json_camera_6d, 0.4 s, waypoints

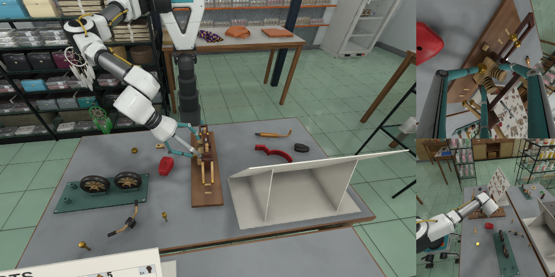R -46 50 709, 58 50 64, 79 -53 -31, 60, tips 0 -27 200, 36 22 200, -36 15 199. Base. Camera 1411, 0 -72 -69
{"arm": {"position": [-0.046, 0.050, 0.709], "rotation": [-0.184, -0.682, 0.708, 0.790, -0.531, -0.307], "gripper": 0.060, "thumb": [0.000, -0.027, 0.200], "index": [0.036, 0.022, 0.200], "middle": [-0.036, 0.015, 0.199]}, "base": [0.000, 0.000, 0.000]}

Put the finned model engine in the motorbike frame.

{"arm": {"position": [-0.042, 0.050, 0.710], "rotation": [-0.184, -0.682, 0.708, 0.790, -0.531, -0.306], "gripper": 0.045, "thumb": [0.000, -0.026, 0.200], "index": [0.029, 0.021, 0.199], "middle": [-0.028, 0.015, 0.198]}, "base": [-0.001, -0.001, 0.000]}
